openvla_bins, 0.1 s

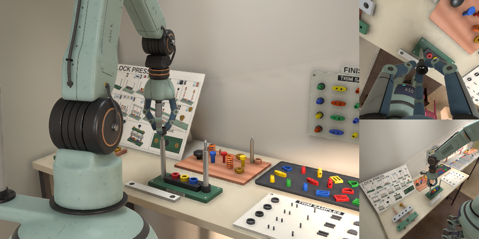R -58 21 1376, 0 95 33, 85 17 -50, 23, tips 0 -15 147, 19 10 148, -19 11 148. Base. Camera 610, -3 -95 -30

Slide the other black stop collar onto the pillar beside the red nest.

128 133 129 128 128 128 15 128 128 128 128 128 128 128 128 128 128 128 128
